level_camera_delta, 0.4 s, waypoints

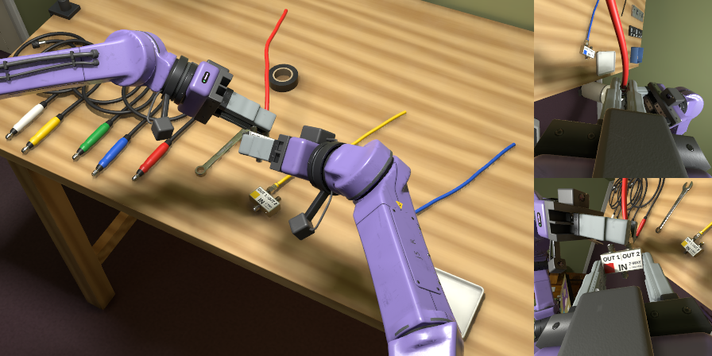R -68 812 681, -68 42 60, 66 71 24, 54. L -69 809 732, 85 47 -23, 38 -85 -35, 11. Camera 1865, -6 79 61, 100 8 0

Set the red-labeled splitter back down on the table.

R501499500501501500490 L501503504498523440497
